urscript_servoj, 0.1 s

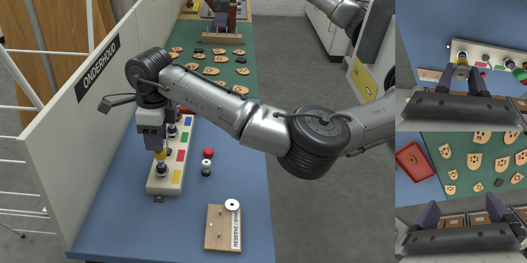R joints 112 43 -93 95 -73 101 -126, 528 -228 242, 0 0 -100, 0 -100 0, 94. L joints 93 41 -80 66 87 -102 26, 645 346 150, 0 1 -100, 1 -100 -1, 34. Torso joints 179. Camera 497 900 608, 8 -79 -61, -99 -10 1
servoj([1.9546, 0.7464, -1.6204, 1.6598, -1.2694, 1.7545, -2.2066]) # right
rq_move(0) # right
servoj([1.6236, 0.7100, -1.4019, 1.1582, 1.5194, -1.7741, 0.4526]) # left
rq_move(163) # left
set_torso([0.179])

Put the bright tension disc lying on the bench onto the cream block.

servoj([1.6101, 0.6538, -1.3834, 1.2144, 1.5239, -1.7813, 0.5642]) # left
rq_move(254) # left
